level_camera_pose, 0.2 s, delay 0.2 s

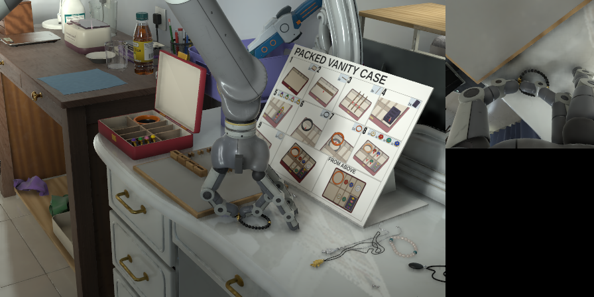R 42 601 1089, 1 100 0, 100 -1 -7, 1, tips 0 -13 158, 30 108 170, 0 11 160, -30 107 170. Camera 613, 1 39 92, 100 -2 0
R511650522501600500600499493001t500500500i500500500m500500500r500500500

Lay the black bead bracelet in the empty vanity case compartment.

R511642522500600500600500493000t500502498i500494504m500496498r500494504
